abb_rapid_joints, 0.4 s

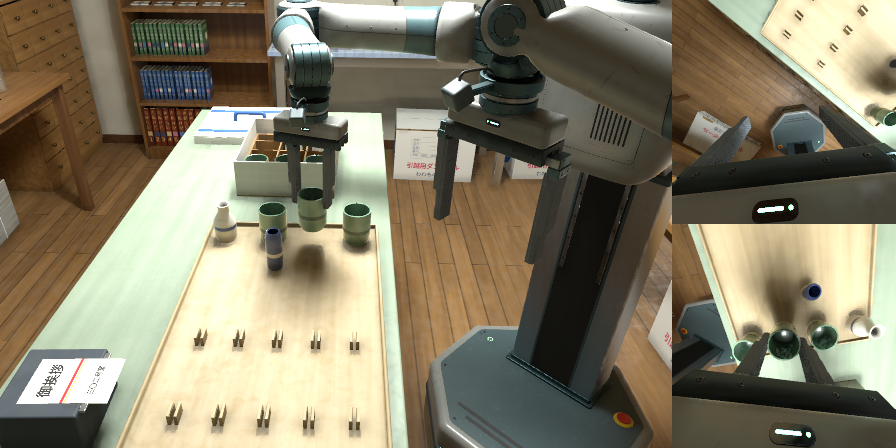R joints 89 64 -89 122 -90 90 32, 499 -340 117, 1 1 -100, 45 -89 0, 53. L joints 95 24 -74 105 -81 106 -97, 550 67 257, 0 0 -100, 0 -100 0, 128. Torso joints 661. Base. Camera 1094 366 632, -58 -62 -53, -73 68 0
T_ROB_R: MoveAbsJ [89.3,63.9,-88.9,122.3,-90.4,90.0,31.9], vmax, fine, tool0;
T_ROB_R: g_MoveTo 53.4;
T_ROB_L: MoveAbsJ [94.8,23.7,-73.8,104.6,-81.0,106.3,-97.2], vmax, fine, tool0;
T_ROB_L: g_MoveTo 128.0;
Set_torso [660.8];
Set_base [0.0,0.0,0.0];

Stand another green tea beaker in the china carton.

T_ROB_R: MoveAbsJ [91.9,63.8,-89.5,122.2,-88.5,90.9,31.9], vmax, fine, tool0;
T_ROB_R: g_MoveTo 47.8;
T_ROB_L: MoveAbsJ [95.0,23.6,-73.7,104.4,-80.8,106.5,-97.2], vmax, fine, tool0;
Set_torso [657.8];
Set_base [0.1,0.1,0.0];
